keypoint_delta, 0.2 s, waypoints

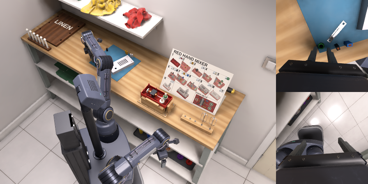R 88 1417 652, 0 100 0, 29 0 -96, 110. L -381 1446 1467, 0 100 0, 42 0 -91, 33. Base. Camera 1484, -2 79 62, 100 2 0

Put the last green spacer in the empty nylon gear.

R500500500 L502505504 B500500500
